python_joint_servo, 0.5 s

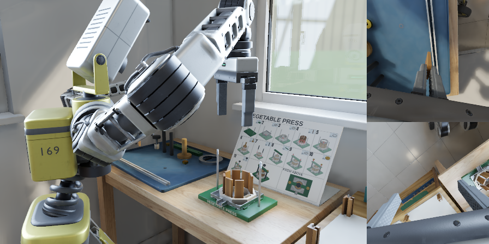R joints 147 62 -108 105 -55 115 -134, 330 -301 404, 0 0 -100, 0 100 0, 110. L joints 99 111 -86 119 -86 103 -79, 239 487 195, -2 -1 -100, -100 -5 2, 7. Torso joints 349. Base. Camera 42 -881 535, 28 93 -22, 96 -29 -2
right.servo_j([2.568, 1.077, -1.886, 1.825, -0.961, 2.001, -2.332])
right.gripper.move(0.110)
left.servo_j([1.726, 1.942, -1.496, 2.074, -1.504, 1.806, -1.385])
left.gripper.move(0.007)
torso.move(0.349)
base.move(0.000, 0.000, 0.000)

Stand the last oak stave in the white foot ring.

left.servo_j([1.722, 1.579, -1.387, 2.124, -1.357, 1.871, -1.188])
left.gripper.move(0.000)
base.move(0.000, 0.000, -0.001)
